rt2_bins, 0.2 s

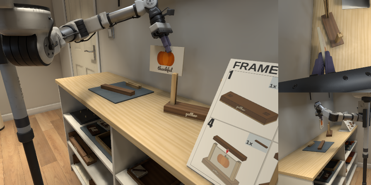R 756 155 258, 27 -40 -88, -82 -57 0, 5. Base. Camera 395 -586 327, 27 91 -32, 96 -28 0

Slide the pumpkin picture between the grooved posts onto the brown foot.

0 141 90 142 127 128 135 255 128 128 128
